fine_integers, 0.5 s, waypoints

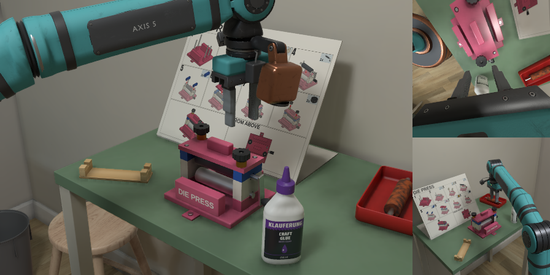R 567 -438 220, 0 0 -100, 89 -47 0, 48. Camera -274 -767 578, 82 40 -41, 43 -90 -1
56670,-43842,21986,-26885,-16237,83,4755

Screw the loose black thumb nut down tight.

56626,-43848,22957,-26796,-16250,-13,4755
